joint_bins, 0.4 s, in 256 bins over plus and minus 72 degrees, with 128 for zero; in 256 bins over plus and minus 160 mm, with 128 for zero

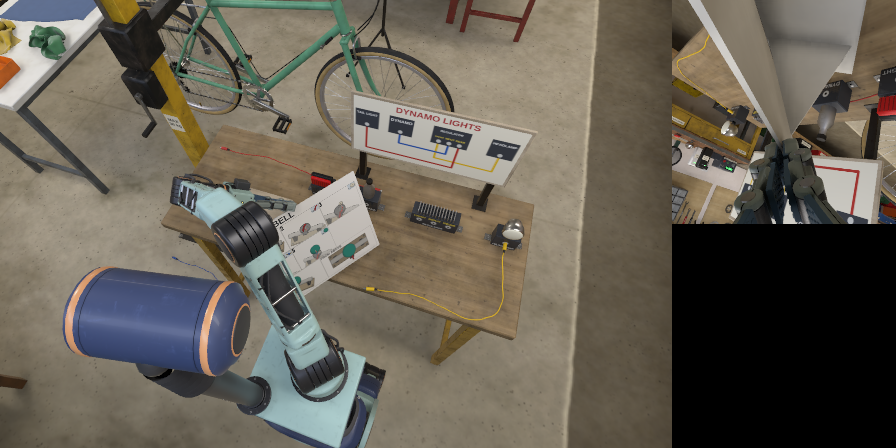R joints -47 27 15 101 -52 92 101, 403 224 1126, 43 -70 -56, 50 71 -50, 2. Torso joints 383. Base. Camera -75 -128 2066, 43 19 -88, 33 -94 -4

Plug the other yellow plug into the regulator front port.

129 127 128 128 130 127 126 59 128 128 128 128
